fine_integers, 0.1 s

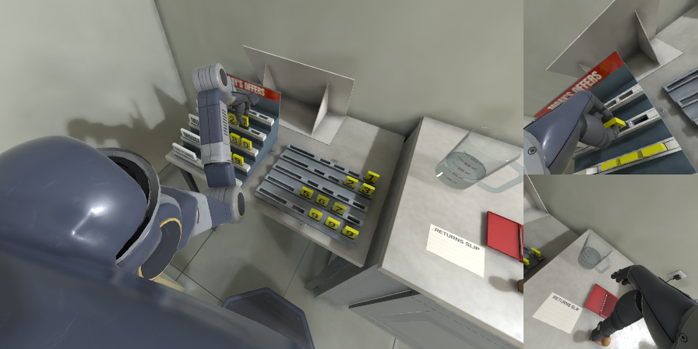R 517 -338 1119, 0 0 -100, 100 0 0, 96, tips 15 -12 123, 21 106 124, 4 106 125, -13 107 122, -28 104 102. L 556 402 952, 1 1 -100, -99 -12 -1, 0, tips 16 -35 124, 16 -55 125, 7 -45 63, -10 -43 56, -22 -42 51. Base. Head 32 56. Camera 95 37 1470, 48 30 -83, 53 -85 0
51656,-33833,111908,-22183,-22192,-3,9600,1493,-1202,12307,2112,10563,12425,394,10632,12533,-1255,10667,12163,-2815,10435,10223,55589,40172,95185,-23440,20722,71,0,1576,-3544,12357,1620,-5535,12523,673,-4534,6295,-1022,-4286,5606,-2198,-4185,5062,0,0,0,5606,9696

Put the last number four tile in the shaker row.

51640,-33826,111918,-22191,-22201,-12,9600,1492,-1200,12307,2113,10562,12425,393,10631,12533,-1256,10666,12164,-2815,10434,10224,55554,40171,94335,-23442,20716,65,0,1704,-4585,12086,1793,-4500,12135,671,-4491,6324,-1056,-4232,5592,-2143,-4138,5092,13,4,-5,5587,9696
